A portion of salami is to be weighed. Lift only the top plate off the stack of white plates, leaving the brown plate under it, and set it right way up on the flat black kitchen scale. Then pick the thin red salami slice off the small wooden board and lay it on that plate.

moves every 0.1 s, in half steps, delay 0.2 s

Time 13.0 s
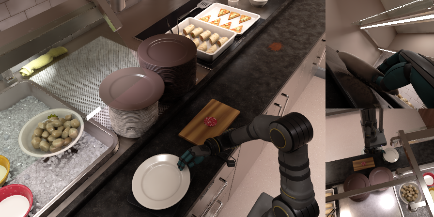C545 R510720397433560456441421481000t514535603i517545603m506546603e578654381

R504520503504500491500t507532480i500482490
hold
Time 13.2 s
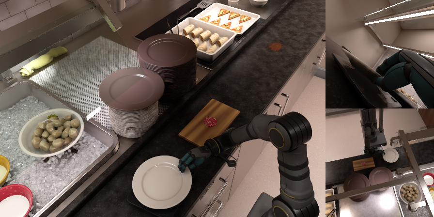C545 R510724397436564457438424479000t513534603i517545602m505547603e578654381

hold
hold
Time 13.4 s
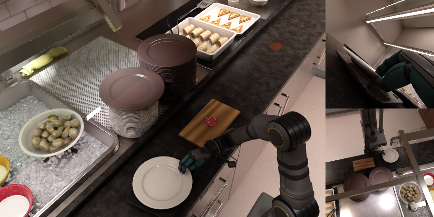C545 R511725397437565458437425478000t513534603i517545603m505548603e578654382

hold
R496494501499500496500t503518492i500490496m499494498
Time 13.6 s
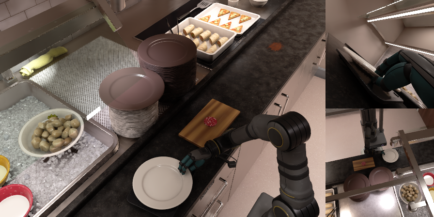C545 R511725397437566458437426478000t513534603i517545603m506548603e578654382

R492486500t500500499i500499500m500499500
R493484503t500499500i500501500m500501500
